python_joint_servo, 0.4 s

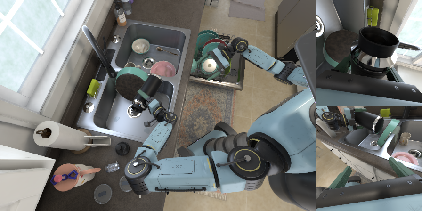R joints 28 23 -33 98 -102 69 -51, 447 -20 1034, 8 84 -53, 100 -9 0, 110. L joints 60 64 -106 115 -30 -70 25, 493 354 1025, 95 21 -24, 24 -1 97, 84. Torso joints 433. Camera 161 431 1833, 29 -15 -95, -52 -85 -3
right.servo_j([0.483, 0.399, -0.572, 1.708, -1.775, 1.205, -0.886])
right.gripper.move(0.110)
left.servo_j([1.050, 1.123, -1.850, 2.009, -0.519, -1.223, 0.433])
left.gripper.move(0.084)
torso.move(0.433)

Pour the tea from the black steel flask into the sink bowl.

right.servo_j([0.482, 0.400, -0.572, 1.708, -1.775, 1.205, -0.887])
left.servo_j([1.045, 1.108, -1.848, 1.988, -0.528, -1.243, 0.604])
left.gripper.move(0.074)
